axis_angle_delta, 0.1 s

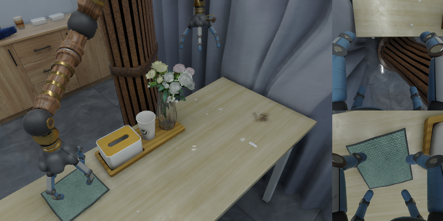R -146 -728 94, 1 1 -100, 100 -2 1, 129, tips 0 -79 179, 72 0 179, 0 69 179, -72 0 179. L 223 188 224, 6 -28 -96, 10 -95 29, 195, tips 0 110 179, 110 0 179, 0 -110 179, -110 0 179. Base. Camera 351 -1127 806, -21 75 -63, 97 22 -6

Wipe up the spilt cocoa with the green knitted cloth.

right position: -0.6 -0.7 -1.2; rotation: -0.16 0.21 -0.97 4.7; gripper: 11.0; thumb: 0.0 0.9 0.0; index: -1.2 0.0 0.0; middle: 0.0 -1.2 0.0; ring: 1.2 0.0 0.0
left position: 0.0 0.0 0.0
base: 0.0 0.0 0.0
